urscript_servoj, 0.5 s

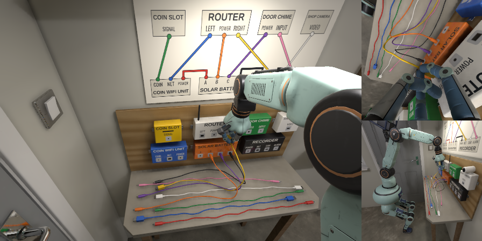R joints 8 16 84 2 60 -8, 538 -68 991, 17 -2 -99, 99 0 17, 11, tips 0 28 102, 7 0 143, -6 0 143. Torso joints 159. Base. Head -8 34. Camera 68 199 1428, 82 -11 -56, -13 -99 0
servoj([0.1325, 0.2723, 1.4597, 0.0334, 1.0489, -0.1423])
rq_move(235)
set_thumb([0.000, 0.028, 0.102])
set_index([0.007, 0.000, 0.143])
set_middle([-0.006, 0.000, 0.143])
set_torso([0.159])
set_base([0.000, 0.000, 0.0000])
set_head([-0.1317, 0.5947])

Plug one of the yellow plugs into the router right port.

servoj([0.1369, 0.2023, 1.5760, 0.0593, 0.8729, -0.1602])
rq_move(234)
set_thumb([0.000, 0.027, 0.101])
set_index([-0.004, 0.001, 0.140])
set_middle([0.003, 0.002, 0.140])
set_head([-0.1308, 0.5968])
